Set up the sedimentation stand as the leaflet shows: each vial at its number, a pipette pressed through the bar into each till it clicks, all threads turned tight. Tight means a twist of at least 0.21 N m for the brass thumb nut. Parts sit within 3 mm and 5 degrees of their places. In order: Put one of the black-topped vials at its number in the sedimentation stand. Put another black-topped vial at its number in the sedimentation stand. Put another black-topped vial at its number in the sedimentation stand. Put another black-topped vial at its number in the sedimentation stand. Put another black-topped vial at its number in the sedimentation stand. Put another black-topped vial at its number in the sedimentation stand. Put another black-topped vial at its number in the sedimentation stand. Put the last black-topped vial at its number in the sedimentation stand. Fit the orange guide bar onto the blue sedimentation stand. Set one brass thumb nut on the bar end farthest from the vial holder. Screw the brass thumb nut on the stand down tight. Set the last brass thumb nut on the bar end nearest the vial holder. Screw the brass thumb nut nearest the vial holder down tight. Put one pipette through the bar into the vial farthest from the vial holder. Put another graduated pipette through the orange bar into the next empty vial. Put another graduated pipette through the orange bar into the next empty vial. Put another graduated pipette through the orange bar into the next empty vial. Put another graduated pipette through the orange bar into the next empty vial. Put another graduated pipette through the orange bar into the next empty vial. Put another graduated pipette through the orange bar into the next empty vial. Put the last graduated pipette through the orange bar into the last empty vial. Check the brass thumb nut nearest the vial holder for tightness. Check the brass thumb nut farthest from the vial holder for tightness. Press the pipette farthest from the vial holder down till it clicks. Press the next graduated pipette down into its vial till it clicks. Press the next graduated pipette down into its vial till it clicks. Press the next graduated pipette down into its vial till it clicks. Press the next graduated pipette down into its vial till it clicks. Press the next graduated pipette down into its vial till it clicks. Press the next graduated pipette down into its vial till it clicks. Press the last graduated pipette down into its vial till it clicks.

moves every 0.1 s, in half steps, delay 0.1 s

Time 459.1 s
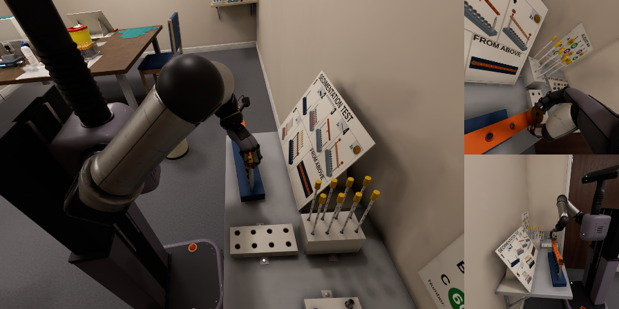C542 R501615367499600500549500413024t510521604i520558605m505557604r492534549e482535323

R502500499500424500500t501498500
R500500500500380500500i500501500e495490427
R499498498500360500500
R497498500500352500500e493502385
R498498501500350500500
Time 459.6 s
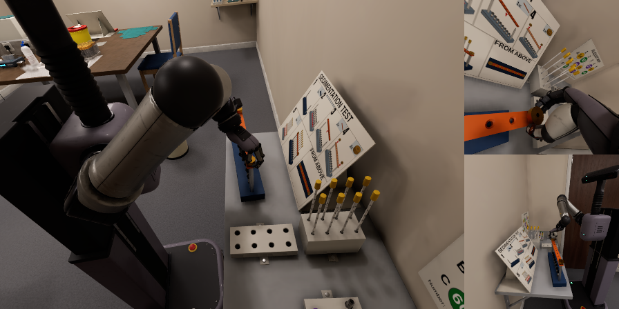C542 R501615367499600500587501450029t511518604i520561605m505560604r492534549e481534311

R498498501500348500500t501499500r500500502
R498498501502356499500t502504500i500497500m500498501r500500506e485542360
R496498501500392497500i500499500m500500501
Rt501509499i499497500m500498500r500500502
Rt501511497i499495499m500497499r500500498
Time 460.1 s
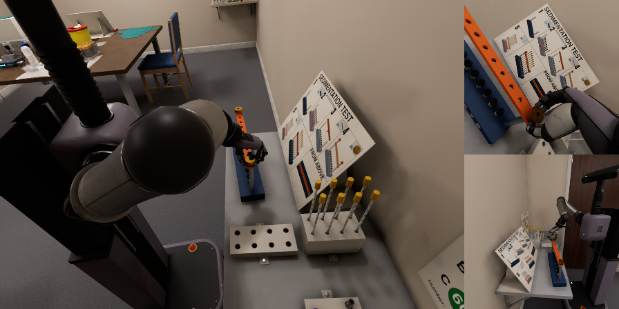C542 R501615367499600500593501536026t513521604i520560605m505559605r492534555e479539289

R498498504500500500500t500509498
R498498504500544500500t500507498i500493499m500496499r500500498
R500498503500588500500r500500498
R500500503500622500500r500500498e515466619
R498498504499638498500t502507499r500500498
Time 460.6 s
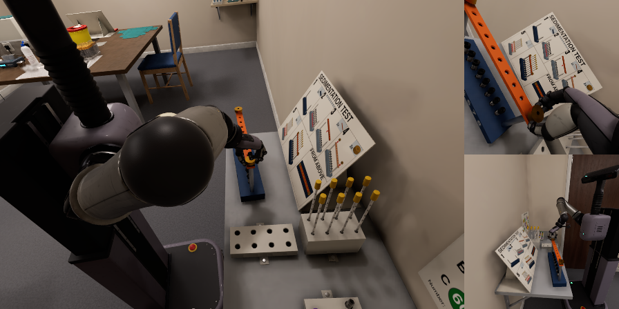C542 R501615367499600500598501519023t511523604i521559605m505558605r492534551e480536297

R498500501499646498500t503509499i499495499r500500498e513486629
R498498501499648498500t503511498r500501498
R498500501499648498500t504512497i499495499r500501498e512510606
R498498501499642498500t504513496
R498500501497606500500r500501499
